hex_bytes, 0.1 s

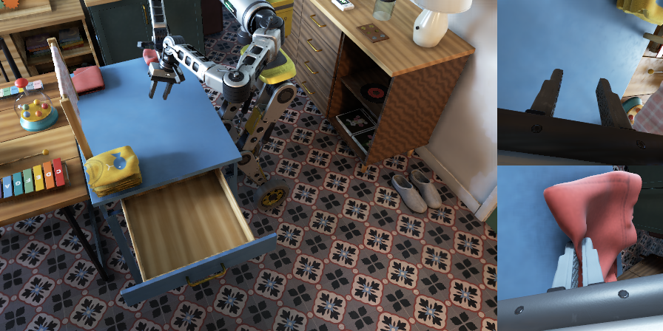R -402 1133 1627, -21 85 48, -33 -52 79, 7. L -328 988 1188, -39 91 -17, -83 -42 -36, 42. Base. Camera 1949, 0 76 65, 100 0 0

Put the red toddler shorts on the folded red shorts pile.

80D8437AF846805802F698008008008008008009D5800800800
